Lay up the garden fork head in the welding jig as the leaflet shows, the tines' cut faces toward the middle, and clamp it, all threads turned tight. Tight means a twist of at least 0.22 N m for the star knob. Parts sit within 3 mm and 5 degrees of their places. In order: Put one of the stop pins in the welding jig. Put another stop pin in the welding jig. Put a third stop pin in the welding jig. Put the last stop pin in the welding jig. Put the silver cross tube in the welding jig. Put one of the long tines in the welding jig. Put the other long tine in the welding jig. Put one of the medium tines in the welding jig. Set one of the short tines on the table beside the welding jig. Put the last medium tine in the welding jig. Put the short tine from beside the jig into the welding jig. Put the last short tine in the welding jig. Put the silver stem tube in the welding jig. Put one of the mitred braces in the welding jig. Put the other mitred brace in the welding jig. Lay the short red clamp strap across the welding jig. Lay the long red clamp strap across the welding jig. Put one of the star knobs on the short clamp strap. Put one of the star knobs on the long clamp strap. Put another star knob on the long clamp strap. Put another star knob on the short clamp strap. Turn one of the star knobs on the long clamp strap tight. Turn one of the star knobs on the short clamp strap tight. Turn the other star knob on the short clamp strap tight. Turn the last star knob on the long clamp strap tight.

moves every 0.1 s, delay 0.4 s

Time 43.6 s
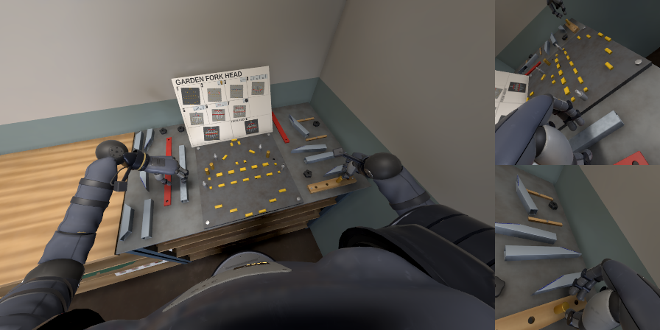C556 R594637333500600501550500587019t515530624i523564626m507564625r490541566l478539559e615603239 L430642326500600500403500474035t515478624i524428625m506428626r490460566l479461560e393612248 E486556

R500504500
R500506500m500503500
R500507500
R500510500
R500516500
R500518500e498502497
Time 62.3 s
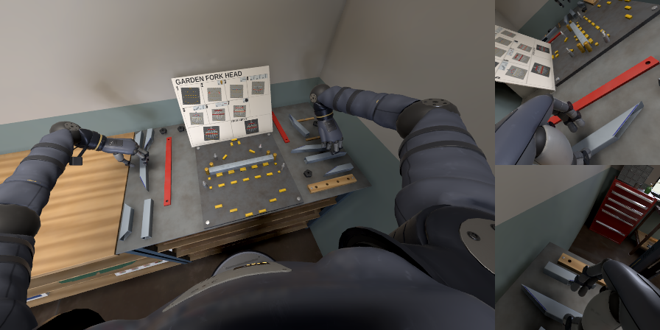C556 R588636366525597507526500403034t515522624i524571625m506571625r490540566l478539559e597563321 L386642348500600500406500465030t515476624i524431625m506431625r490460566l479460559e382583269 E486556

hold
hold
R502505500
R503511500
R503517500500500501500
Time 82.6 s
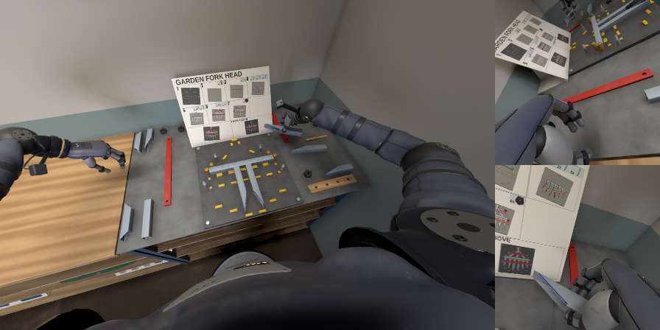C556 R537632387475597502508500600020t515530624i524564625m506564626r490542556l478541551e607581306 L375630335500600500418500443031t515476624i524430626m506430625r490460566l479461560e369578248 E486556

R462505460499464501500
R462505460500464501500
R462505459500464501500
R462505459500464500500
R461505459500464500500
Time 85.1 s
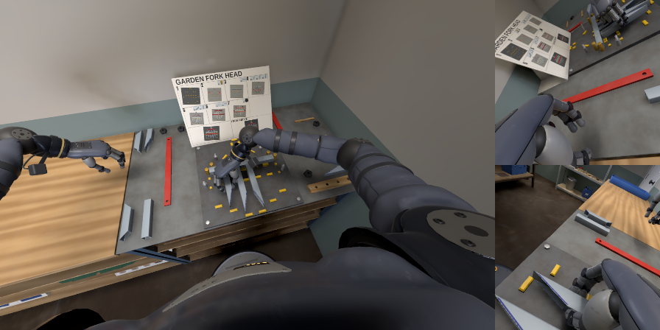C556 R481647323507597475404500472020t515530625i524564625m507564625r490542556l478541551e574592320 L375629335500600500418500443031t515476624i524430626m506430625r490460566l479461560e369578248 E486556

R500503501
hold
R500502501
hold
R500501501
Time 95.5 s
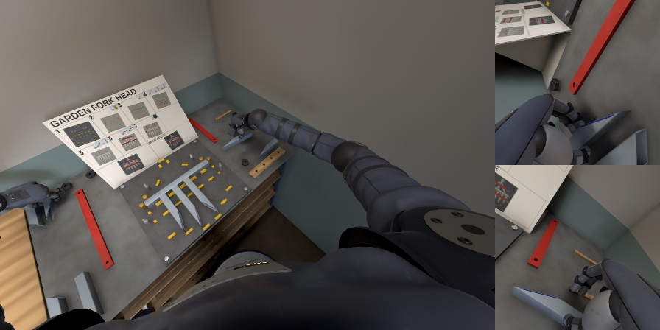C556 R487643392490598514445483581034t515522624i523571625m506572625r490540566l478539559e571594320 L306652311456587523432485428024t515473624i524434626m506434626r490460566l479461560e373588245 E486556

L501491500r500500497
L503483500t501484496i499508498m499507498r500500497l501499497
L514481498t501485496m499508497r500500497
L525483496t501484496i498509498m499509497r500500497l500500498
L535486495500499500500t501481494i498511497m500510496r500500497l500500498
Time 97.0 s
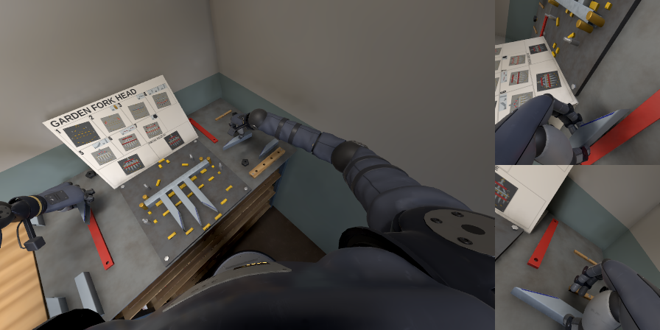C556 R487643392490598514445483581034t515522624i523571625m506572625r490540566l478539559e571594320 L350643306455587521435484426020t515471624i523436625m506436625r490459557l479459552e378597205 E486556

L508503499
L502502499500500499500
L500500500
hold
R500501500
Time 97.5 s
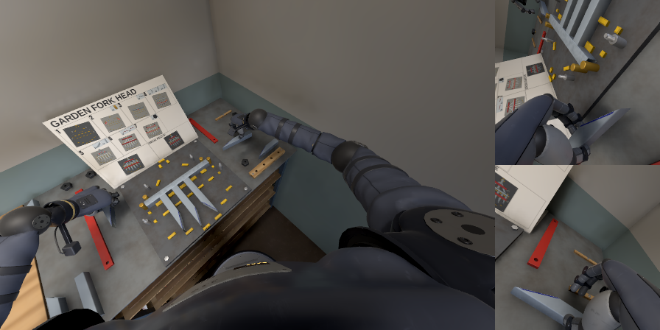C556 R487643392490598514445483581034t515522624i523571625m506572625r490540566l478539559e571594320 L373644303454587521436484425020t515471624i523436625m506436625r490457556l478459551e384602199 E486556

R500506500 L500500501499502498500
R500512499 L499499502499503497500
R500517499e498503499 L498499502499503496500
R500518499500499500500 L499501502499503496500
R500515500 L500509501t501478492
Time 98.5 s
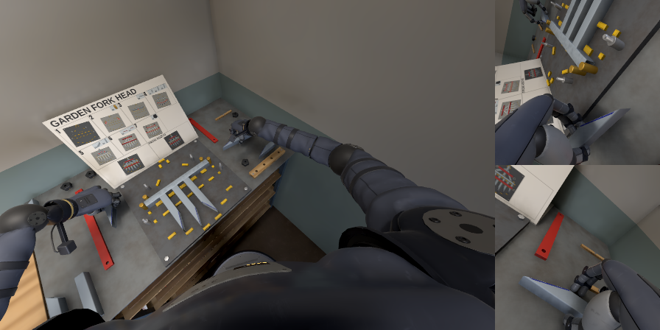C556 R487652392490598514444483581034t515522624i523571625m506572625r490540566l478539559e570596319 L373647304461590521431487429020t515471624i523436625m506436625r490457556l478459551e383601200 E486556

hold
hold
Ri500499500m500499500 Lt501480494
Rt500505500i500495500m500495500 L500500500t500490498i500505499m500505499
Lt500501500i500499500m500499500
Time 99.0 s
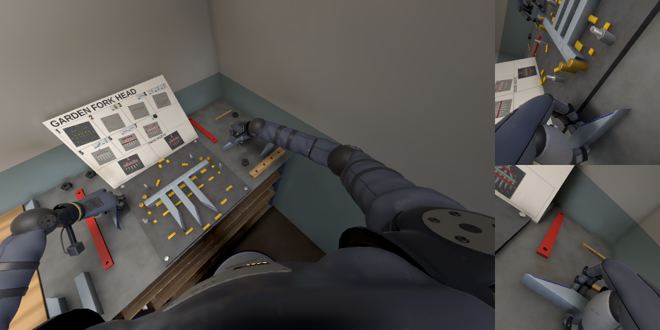C556 R487653392490598514444483581034t515522624i523571625m506572625r490540566l478539559e570597319 L373652304461590521431487429020t515471624i523436625m506436625r490457556l478459551e384603201 E486556

Ri500495500m500495500 Lt500501500i500498500m500498500
Rt500504500i500494500m500495500 L500501500499500500500t500502500i500497500m500497500
Ri500494500m500495500 Lt500503500i500496500m500496500
Rt500499500i500499500m500499500
Rt501509498i499496498m500497498r500500499
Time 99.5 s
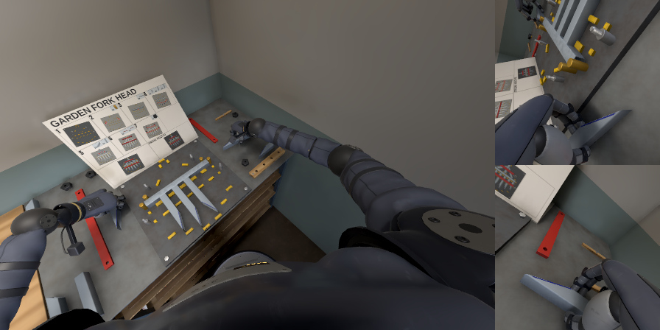C556 R486653392490598514444483581026t515526624i523567626m506567625r490540566l478539559e570597319 L373652304461590521431487429023t514473624i524435626m506435625r490457556l478459551e384603201 E486556

Rt502518495i499492497m500493497r500500497l500500497 L500500500i500497500
Rt503524492i499489496m500490496l501500497
Rt502522493r500500497 Li500497501
R500494500t502522493i498488496m499490496r500500497l501501498 L500495500
R499486500l501501498 L500487500
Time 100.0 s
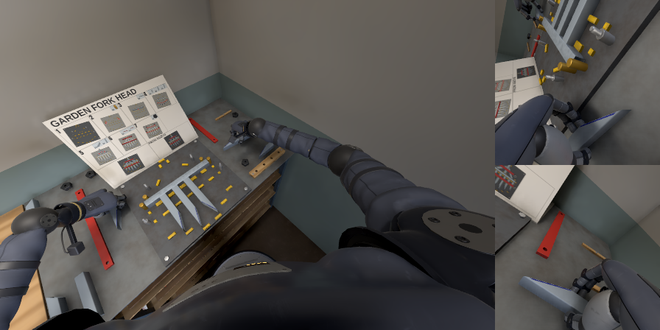C556 R486653392490598514444483581022t515527624i523564625m506564625r490540565l478539559e570597319 L373652304461590521431487429029t514476624i523432625m506431625r490457556l478459551e384603201 E486556

R497475494500495500500r500500497l500500498 L498480501498500495500r500501502l500501502
R493466482500486500500r500500497l500500498 L495477503493501488500i500501499r500500504l500501503
R489467470500477500500 L492480505490501482500r500501504l501503504
R485476462500469500500i499489497r500501498l500501498 L491489507488500478500r500502506l501501505
R483484457500465500500 L492495507489500480500r500502505
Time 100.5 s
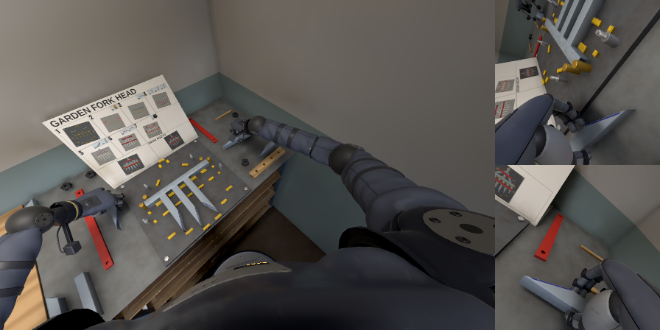C556 R486649391490599514443483580020t515528624i523563625m506564625r490540561l479540555e570596319 L373649304462590520431487429031t514476624i523429626m506431625r490457556l478459551e383602201 E486556

R482490456499465500500 L494498505492500485500t501500500r500501504l500500503
R482493456499465500500r500501499l500501499 L497500502496500492500r500500502
R481495455499464500500 Lr500500502l500500502
R481497455499464500500
R481498455499464500500r499501499 L500500499500500500500
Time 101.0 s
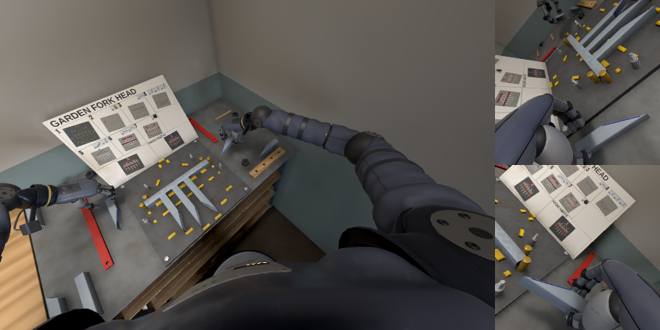C556 R479636372485598508411483542020t515528624i524563625m506564625r490541558l479541552e578587322 L370642306495600503428498431031t514476624i523430625m506431625r490460564l479461558e376598215 E486556

R481499455499464501500 L500500500
R481500455499464500500
R482505458500467500500e467503504
R483511462500470500500e466504502
R488516472499478500500e472506499
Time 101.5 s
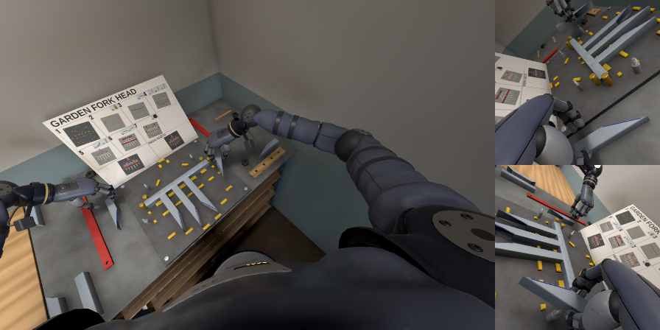C556 R469634347484599496404483477020t515528624i524563625m506564625r490542557l478542551e572587324 L370642306500600500428500431031t515476624i523430625m506431625r490460566l478461560e376598218 E486556

R494518486499489500500
R499514496500496500500
R501506499
hold
hold
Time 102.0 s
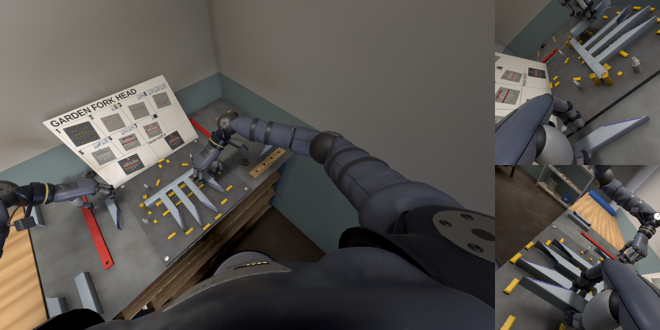C556 R461639328487598488429483432020t515528624i524563625m506564625r490542556l478542551e556590325 L370642306500600500428500431031t515476624i523430625m506431625r490460566l478461560e376598218 E486556

R500500500 L500501500t500501500i501499500m501498500
R500505498500501500500 L500506500t500502500i501498500m501497500
R501511497500502499500 L501512499500501500500i500498500m500497500
R501512498t503523492r500501499 L501517499t500502500
R500509499 L500519500500501500500
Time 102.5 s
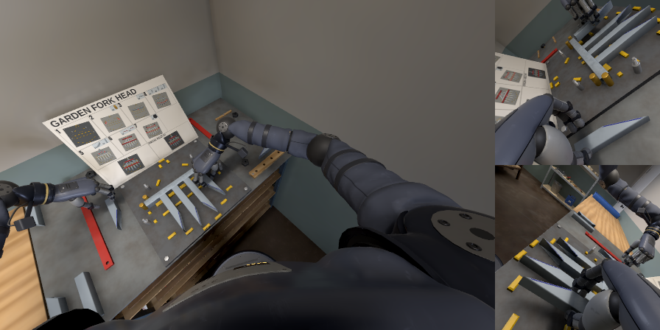C556 R460642327488598488430483431020t515528624i524563625m506564625r490542556l478542551e553591324 L370642306500600500428500431031t515476624i523430625m506431625r490460566l478461560e376598218 E486556

R498505501 L500517500
R498502502 L500512500
R499503501 L500506499
R500505501
R500506500
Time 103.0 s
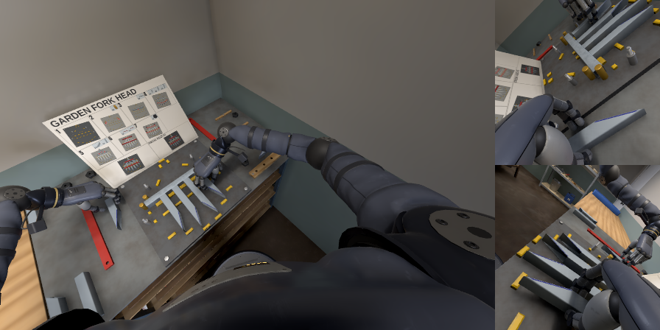C556 R460647327488599488428483432020t515529624i524563625m506564625r490543556l478542551e553594323 L370650306500600500427500432036t515479624i523428625m506427625r490460566l478461560e378600219 E486556

R500505500
R499503500 L500500500
R499501501
hold
hold
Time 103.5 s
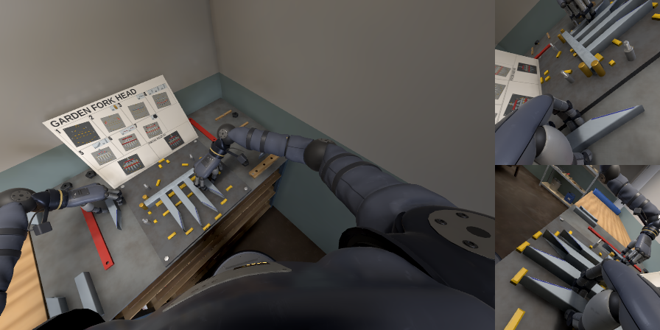C556 R460650327488599488429483432020t515529624i524563625m506564625r490543556l478542551e552594322 L370653306500600500427500432036t515479624i523428625m506427625r490460566l478461560e378601219 E486556

Ri498488496
hold
Rt502517495i498491497m500493498 Lt500496500i500503500m500504500
Rt501506499i499497499m500498499 Lt500495500i500504500m500505500
Rt500499500i500501500m500501500 Lt500495500i500504500m500505500
Rt500498500i501502500m500502500 Lt500496500i500504500m500505500
Rt500497500i500503500m500503500 Lt500496500i500504500m500505500
Rt500496500i500504500m500504500 Lt500496500i500504500m500505500
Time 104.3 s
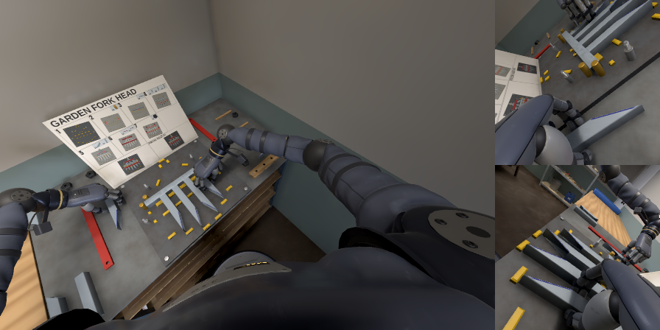C556 R460650328488599488429483432020t515529624i524563625m506564625r490543556l478542551e551595322 L370653306500600500427500432035t515478624i523429625m506428625r490460566l478461560e378601219 E486556

Lt500501500i500504500m500500499
Rt500498500 Lt500496499i500501500m500503499
Rm500503500 Lt501487496i499505498m500506497r500500498l501500498
Lt502478493i499508497m500510496r500500497
R499499499 L500498500t502477493i499509497m500511496l501500497
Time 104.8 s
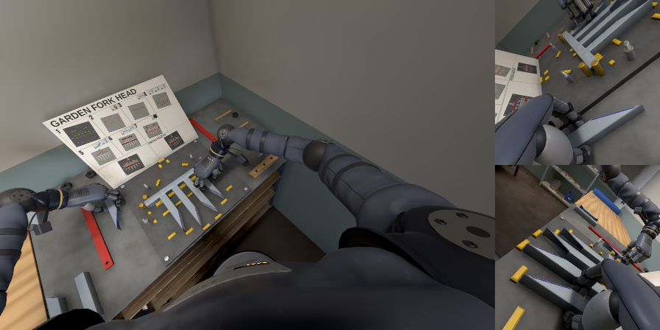C556 R460650328488599488428483432027t515525624i524567626m506567625r490543556l478542551e551595322 L370653306500600500427500432022t515472625i523435625m506435626r490460566l478461560e379601219 E486556

R499492499 L500491500t502478493i499510497r500500497
R501485501500501500500m499503501 L502481500m499511496r500500497l501500497
R511479508501507499500i500501500m500501501r500499502l500499501 L513470498r500500497
R521477516501513499500m500499500r500497503l501498505 L527464495r500500497l500500498
R534483526501521499500t500501500r500498506l500499503e545488502 L543467493500499500500r500500497l500500498
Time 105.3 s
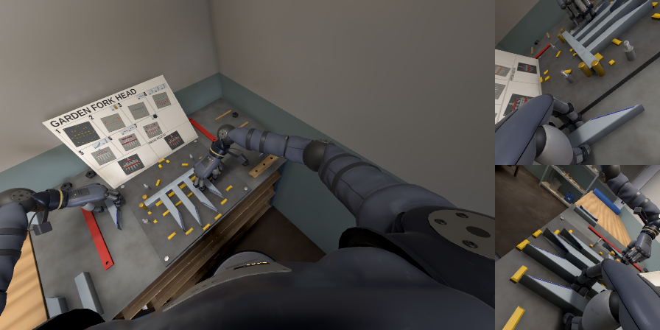C556 R460650328488599488428483432030t515523624i524569626m506568624r490543556l478542551e551595322 L370652306500600500427500432020t515471624i524436625m507436625r490460564l479461558e378601219 E486556

R544492534501528498500m500499500r500499504l501498504e553488497 L556476491e504502484
R548498537501530497500l501498503e552490492 L561485490r500499498l500499498e507507487
R547501538501530497500r500500502e547490489 L561493490499499499500e509509490
R546503538501531497500r500500502l500500502 L556504490499499499500
R546503538501531497500r500500502 L547512492500499499500r499499499l500499499
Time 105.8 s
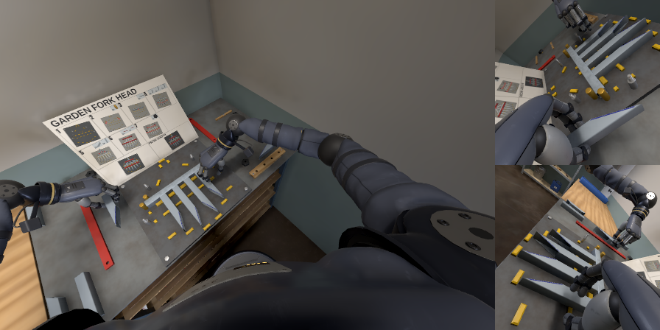C556 R468640335488599492416486447032t515523624i524570626m506570625r490540559l478540555e565590324 L381638304499600500427500432019t515471624i524436625m506436625r490460559l479461554e377597214 E486556

R547503538500530496500r500500502l500500501 L530517495
R547502538500530496500r500500502l500500501 L512517498
R546502538499531497500r500500502 L503511499500500500500r500499499l500499499
R545502538499531497500 L500504500
R543503535499528497500e512491495
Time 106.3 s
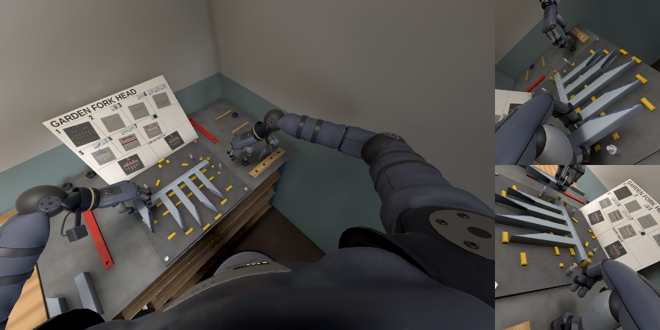C556 R494641356491600500400491503031t515524624i524570626m506570625r490540563l479539558e589585318 L412636299499600500428499430019t515471624i524436625m506436625r490459557l479459552e381603208 E486556

R538502531499524497500
R528501523499518498500
R517501515500512499500
R508501507500506499500
hold
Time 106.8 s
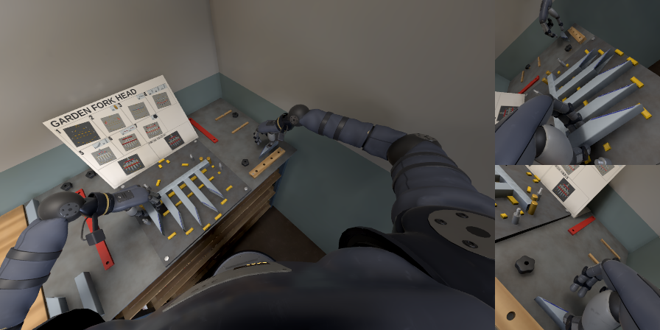C556 R520642377498600501417498556031t515524624i524570626m506570625r490540566l478539559e600580313 L415641299499600500428499430019t515471624i524436625m506436625r490458556l478458551e384605207 E486556

hold
hold
hold
R500505499t500498500i500501500m500502500 L500506501500501499500
R500511499 L500512501501502499500
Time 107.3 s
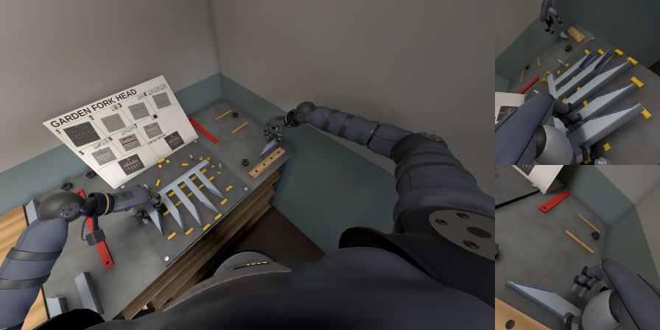C556 R528643384500600500430500572031t515524624i524570626m506570625r490540566l478539559e602579312 L415642299500600500428500430019t515471624i524436625m506436625r490458556l478458551e384605207 E486556

R500517499 L500512501
R500519499 L500509501
R500517499 L498506501
R501512500 L497503502
R500506500 L499503502
L500504500
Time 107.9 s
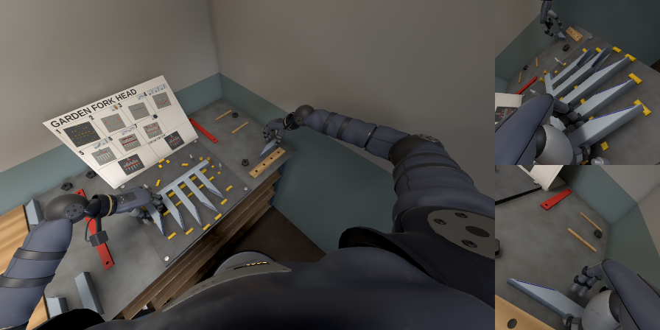C556 R528647384500600500430500572034t515522624i524571626m506571625r490540566l478539559e601581312 L416645299501600501427501431019t515471624i524436625m506436625r490458556l478458551e385606207 E486556

L500505500
L500506500
hold
L499501501
hold
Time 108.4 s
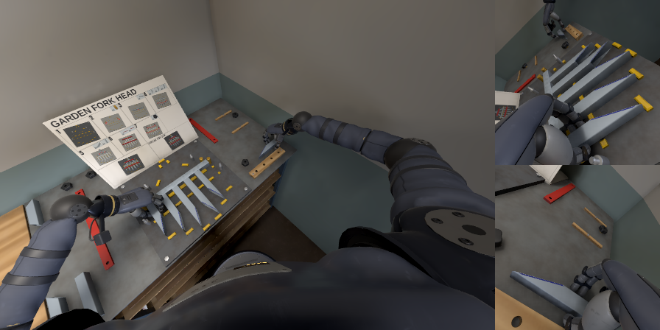C556 R528653384500600500430500572034t515522624i524571626m506571625r490540566l478539559e599583312 L415648300500600501427501431019t515471624i524436625m506436625r490458556l478458551e385607207 E486556

hold
hold
Rt500505500i500494500m500495500 Lt500489497i499505499m500506498
Lt499500500i500501500m500501500
Ri500493500m500495500 Lt500501500i500498500m500498500
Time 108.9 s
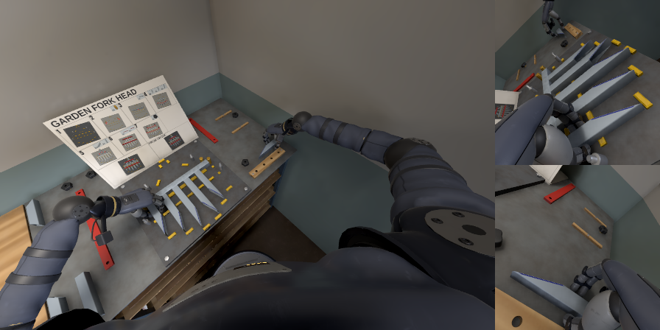C556 R528653384500600500430500572034t515522624i524571626m506571625r490540566l478539559e599583312 L414650300501600501427501431019t516471624i524436625m506436625r490458556l478458551e386607208 E486556

Rt500504500i500493500m500495500 Lt500502500i500497500m500497500
Rt500504500i500496500m500495500 Lt500503500i500496500m500496500
Rt500499500i499499499m500495500 Lm500496500
Rt500504499i499495498m500498499 Li500499500m500496500
Rt501513496i498491497m500495497r500500498l501501499 Lm499495501
Rt502523493i498488497m500492496r500500497l501501497 Lm499495501
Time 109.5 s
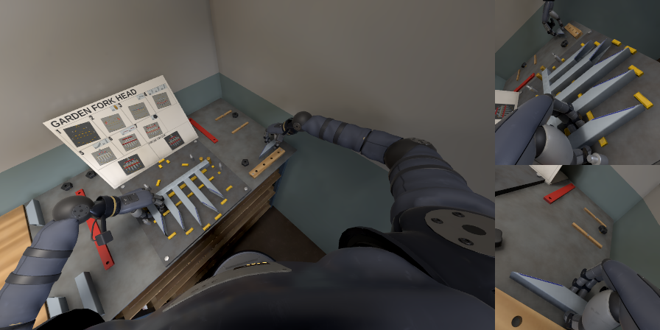C556 R528652384500600500430500572023t515527624i524564626m506565626r490540566l478539559e599583312 L414650300500600501427501431024t516474624i524433625m506435625r490458556l478458551e386607208 E486556

Rt502525492i498487496m500490496 Lm499494501
R499495500r500500497l501500497 L500497500m500494501
R499487500500499500500t503523493r500500497 L501490500m500494501
R490479495500493500500m499490496l500500498 L498483496
R475474485500483500500r500500497l500500498 L493477486e492488489
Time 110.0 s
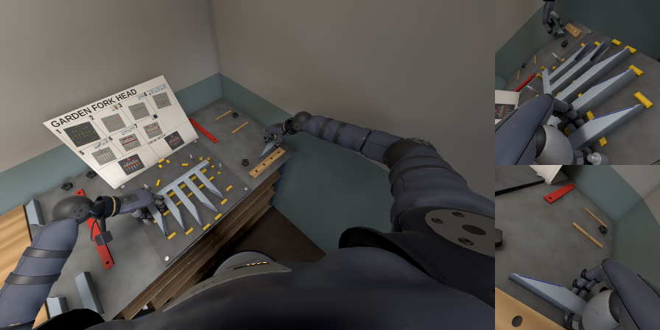C556 R528652384500600500430500572020t515528624i524562626m507563625r490540564l479540557e599583312 L414650300501600501427501431028t515476624i524432625m506434625r490458556l478458551e386607208 E486556

R461476476500474500500 L486478472i500499500m500501500r500502503l500501501e492482473
R451482471500468500500r500501497l500501498 L479483458m501502500r500502506l501502505e497477458
R447488469500464500500 L475489450r500501505l500502504e507478449
R447491468500464500500 L474494447499499500500r500500503l501502506e518484448
R447492468499464500500r500501499l500501499 L473497447r500500502e526490452
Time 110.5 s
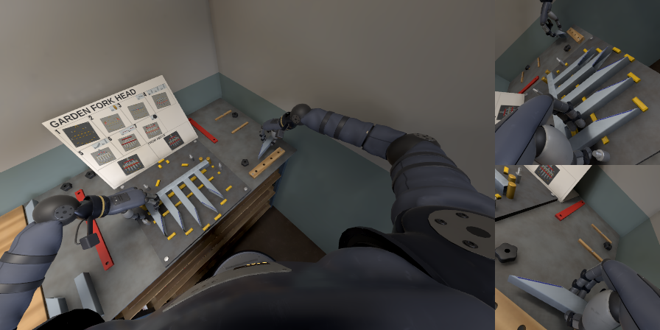C556 R521643379500600500419500558020t515528624i524562626m507563625r490540560l479540554e599580313 L412641296500600501427501431031t515476624i524432625m506428626r490458556l478458551e383604205 E486556

R447492469499464500500 L473498447r500500502l501500504
R446492469500464500500e449501517 L473499447r500500502l500500502
R446493469500464500500r499501499e444498515 L472500446499500501500r500500502e535498469
R449497470500465500500 L474503449r500500502e536506478
R454504473500468500500 L478509455499499500500r500500502e532512488
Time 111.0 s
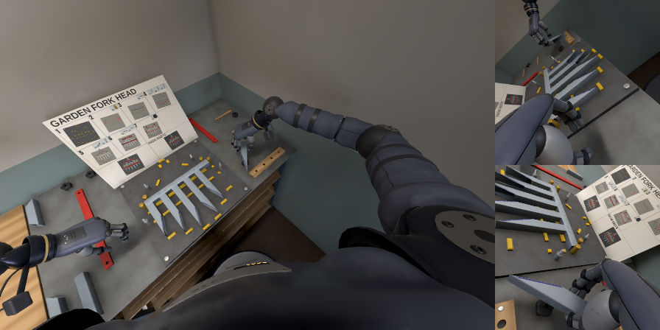C556 R495637364500600500400500501020t515528624i524562626m507563625r490541557l478541552e584582322 L400636271501600501428501431030t515476624i524431625m507430625r490460562l479461557e390594179 E486556

R465512480500476500500 L484514466e525514496
R481517489500488500500 L491516481e514510500
R494514496500496501500 L497513492
R500507500
hold
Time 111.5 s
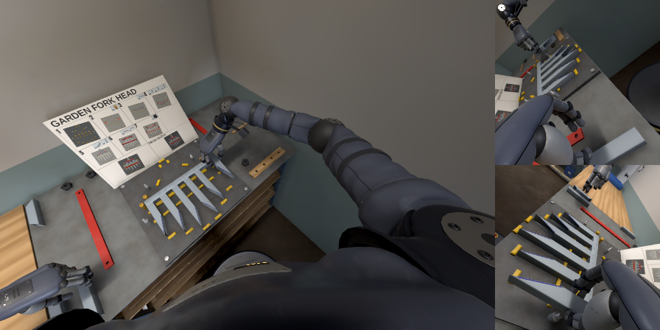C556 R465637346500600500424500435020t515528624i524562626m507563625r490542556l478541551e553582329 L385638242500600501429501430030t515476624i524431625m507430625r490460566l478461559e409596164 E486556

hold
hold
R500505498500502498500 L499506500t500503500i500497500m500498500
R501511497500504497500 L500512500
R501511497 L500517500
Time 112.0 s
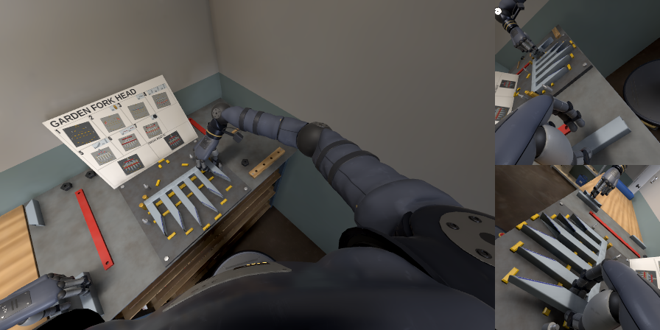C556 R461641344500600500429500430020t515528624i524562626m507563625r490542556l478541551e545584327 L384642239500600500429500430030t515476624i524431625m507430625r490460566l478461559e412598164 E486556

R500509499 L499519499
R498505501 L499517499
R497503502 L500513500
R498503502
R500505501
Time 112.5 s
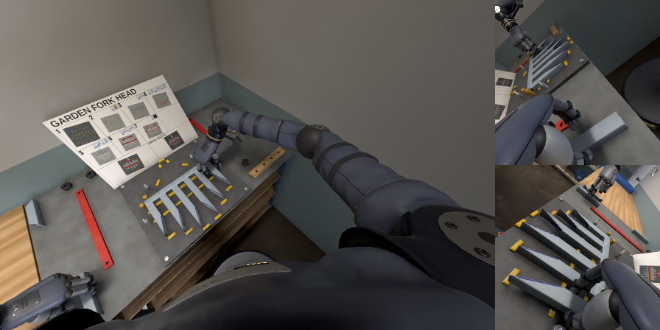C556 R462645343502600500426502433020t515528624i524562626m507563625r490542556l478541551e545586327 L383648239500600500429500430036t515479624i524428625m507428625r490460566l478461559e413599164 E486556

R501505500 L501500500
R501505500
R500503500
R498501501
Rt504523492i498488496r500501499
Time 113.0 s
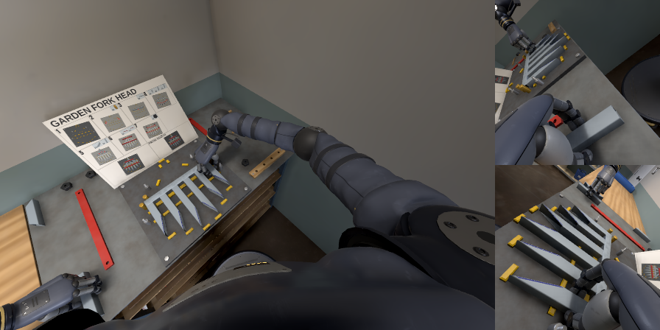C556 R461648344502600500426502433020t515528624i524562626m507563625r490542556l478541551e543587326 L383652239500600500429500430036t515479624i524428625m507428626r490460566l478461559e414601165 E486556

hold
hold
R500501500t502512497i499494498m499495498 Lt500494500i500505500m500506500
Rt499500500i500499500m500499500r500499500
Rt500499500i500501500m500502500 Li500505500m500506500
Rt500498500i500503500m500503500 Lt500495500i500505500m500506500
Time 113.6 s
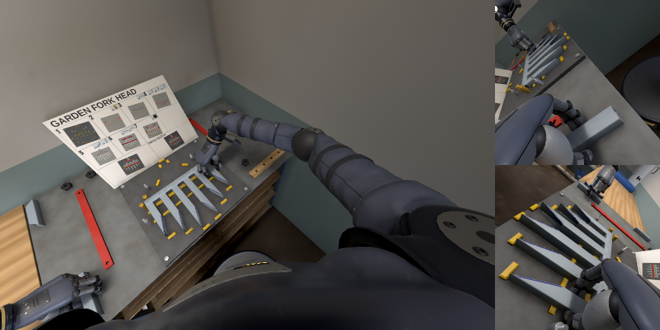C556 R461649345502600500426502433019t515528624i524562626m507562625r490543556l478541551e542587326 L383653239500600500429500430036t515479624i524428625m507428626r490460566l478461559e414601165 E486556

Rt500497500i500504500m500505500 Li500505500m500501500
Rt500496500i500507500m500507501r500499502l500499501 Lt500501500i500505500
Rt500498500m500508501r500499504l500499504 Lt500496499i500502500m499504499
Rm500509501l500499503 Lt501486496i499505498m499508497r500500498l501500498
R499501499i500501500m500510501r500499506l501499505 Lt502477493i498508497m499511496r500500497
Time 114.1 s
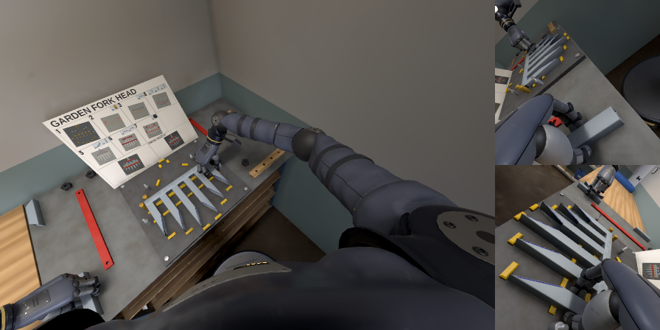C556 R461649345502600500426502433024t515525624i524564626m507563625r490542556l478541551e542587326 L383653239500600500429500430023t515473625i524434625m507435626r490460566l478461559e414601165 E486556

Rt501499500m500510502l501499504 Lt502476492i498510496m500511495l501499497
R498497499m499511502r500500504l501499504 L499495500m500512495r500500497
R498491498m499511502r500500502 L499488500r500500497l501500497
R499483498500503500500m499510502r500500502 L502479507r500500497l500500498
R500474500500509500500t500501500m500504501l500500501 L505470518r500500497l500500498
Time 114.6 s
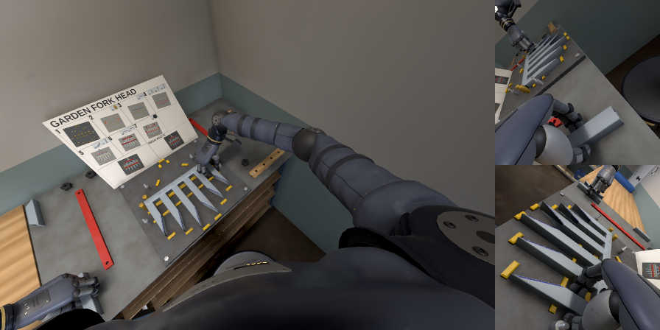C556 R461649345502600500426502433030t514523624i524570626m507566624r490540562l478540556e542587326 L383653239500600500429500430020t515471624i523436625m506436625r490460564l479461558e414601165 E486556

R501472501500517500500m500496500 L510468533r500499497l500500498
R501476501500524500500m501493499e527490505 L514474547
R501482501500529501500e529491504 L516482555r500499498l500499498
R500486501500531501500 L517488558
R500489500500530501500 L517492558
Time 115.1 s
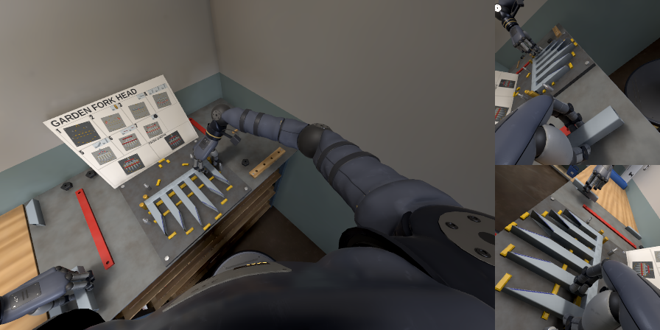C556 R461640344502600500420501440036t515523624i524570626m506577626r490540566l479539559e546585327 L385642244500600500429500430019t516471624i523436625m507436625r490460560l479460554e411600166 E486556

R500490499500527501500m500499500 L517495559r499499499l500499499
R500492499500521501500 L517497559e473505551
R500495500500515501500 L517498560e479507555
R500497500500509500500 L517498560501500500500r500499499e486508558
R501499500 L517498560e494511560
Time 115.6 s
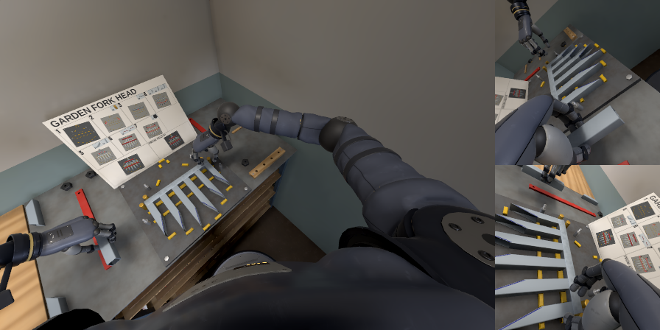C556 R461632345501600500400501490032t515524624i524570626m507571625r490540566l479539560e560581329 L394634275500600499429499430019t516471624i523436625m507436625r490459557l478459552e393602183 E486556

L517498560e502513562
L518498560e509512562
L518499560
R500500500 L518500560
L517504556
